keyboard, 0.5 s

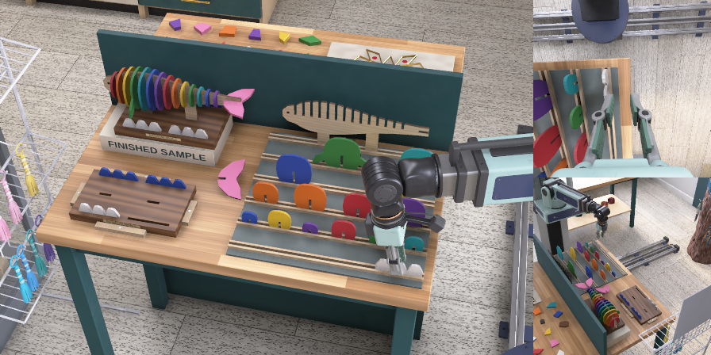R 219 1303 1063, 20 98 -5, -25 0 -97, 26. Base. Camera 1384, -3 70 71, 100 4 0

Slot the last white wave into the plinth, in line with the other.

> d8 f16 w30
